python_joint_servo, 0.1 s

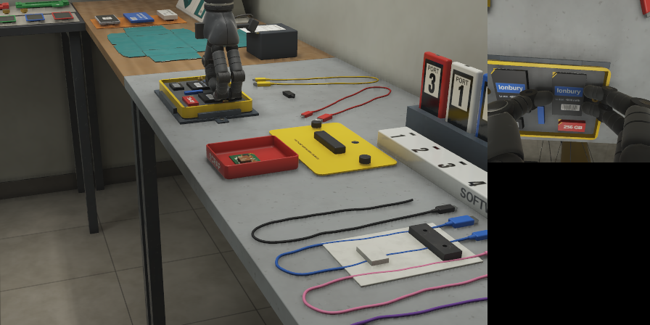R joints -14 132 -1 121 -52 25 -90, 567 -551 881, 0 1 -100, -71 -71 0, 47, tips 0 -37 160, 15 33 160, -15 33 161. Torso joints 498. Base. Camera -637 -1195 1278, 83 41 -37, 44 -90 -1
arm.servo_j([-0.250, 2.307, -0.025, 2.113, -0.902, 0.434, -1.573])
arm.gripper.move(0.047)
arm.move_thumb(0.000, -0.037, 0.160)
arm.move_index(0.015, 0.033, 0.160)
arm.move_middle(-0.015, 0.033, 0.161)
torso.move(0.498)
base.move(0.000, 0.000, 0.000)

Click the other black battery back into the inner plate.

arm.servo_j([-0.252, 2.308, -0.024, 2.112, -0.902, 0.436, -1.573])
arm.gripper.move(0.051)
arm.move_thumb(0.000, -0.039, 0.163)
arm.move_index(0.015, 0.036, 0.162)
arm.move_middle(-0.015, 0.035, 0.161)
